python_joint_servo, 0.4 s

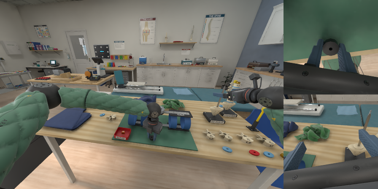R joints -11 52 55 138 -127 76 11, 523 -647 315, 93 -20 -29, -16 -97 17, 110. L joints 99 8 -104 110 -86 75 54, 563 -208 31, 0 0 -100, -73 -69 0, 30. Torso joints 522. Base. Camera 148 -30 536, 88 -24 -41, -26 -97 0
right.servo_j([-0.199, 0.905, 0.964, 2.406, -2.224, 1.330, 0.196])
right.gripper.move(0.110)
left.servo_j([1.725, 0.135, -1.807, 1.912, -1.502, 1.316, 0.937])
left.gripper.move(0.030)
torso.move(0.522)
base.move(0.000, 0.000, 0.000)

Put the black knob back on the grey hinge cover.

left.servo_j([1.792, 0.144, -1.742, 1.905, -1.412, 1.368, 0.896])
left.gripper.move(0.026)
